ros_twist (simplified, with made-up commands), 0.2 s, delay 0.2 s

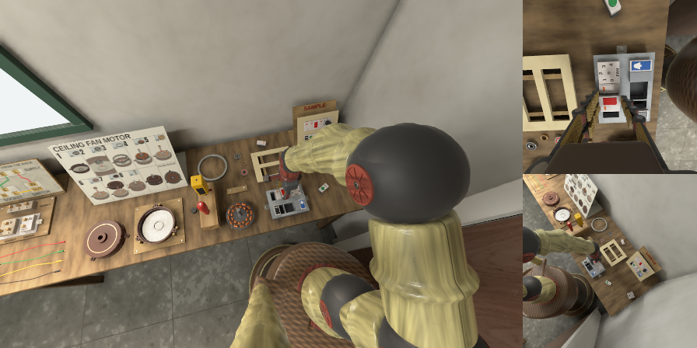R 354 231 74, 0 0 -100, -83 -55 0, 43. Camera 32 215 912, 39 15 -91, 35 -94 0

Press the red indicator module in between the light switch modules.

twist: {linear: {x: 0.000, y: 0.000, z: -0.003}, angular: {x: 0.00, y: 0.00, z: 0.00}}
gripper: {position: 0.034}
